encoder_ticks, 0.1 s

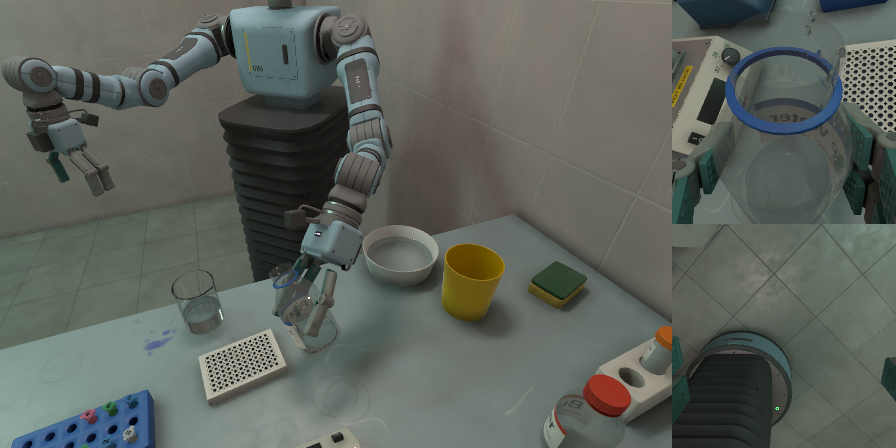R joints 70 0 45 0 -115 0, 553 -212 166, 0 0 -100, 0 -100 0, 120. L joints 46 25 58 36 -59 127, 652 382 121, 76 -9 -65, -43 -82 -39, 66. Torso joints 307. Camera 950 590 533, -74 -36 -57, -42 91 -3
2843,2048,2562,2049,739,2048,120,2566,2337,2713,2456,1371,3489,66,307

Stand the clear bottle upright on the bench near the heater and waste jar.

2843,2048,2563,2048,738,2048,120,2554,2375,2711,2483,1386,3584,58,307
